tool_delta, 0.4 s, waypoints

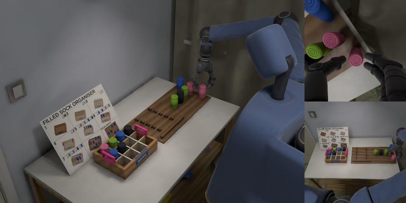R 326 1081 1781, 1 100 -1, 97 -1 25, 51, tips 0 -38 176, 15 36 178, -15 36 178. Base. Camera 1960, 0 56 83, 100 0 0

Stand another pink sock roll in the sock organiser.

R499500506500500500488t500506500i500494500m500495500
